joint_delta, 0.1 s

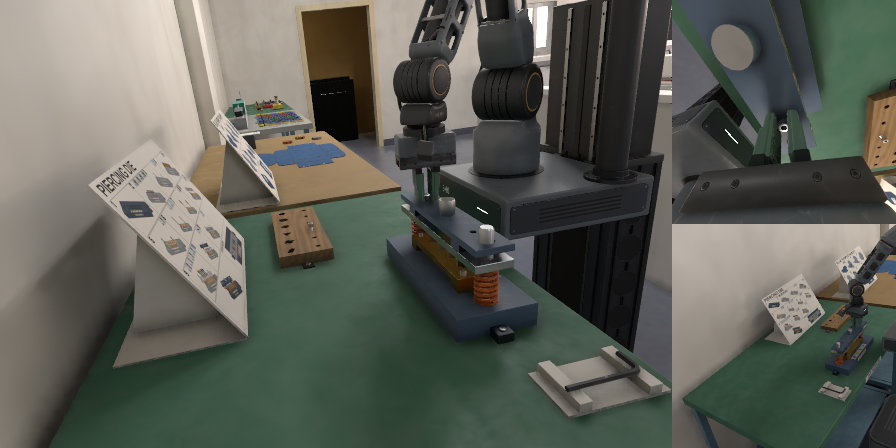R joints -33 8 136 0 37 133, 316 169 142, 0 0 -100, 98 -17 0, 12. Torso joints 569. Base. Camera 592 870 371, -14 -93 -34, -98 19 -11

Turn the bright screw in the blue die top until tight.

R500500500501500774510 B500500500
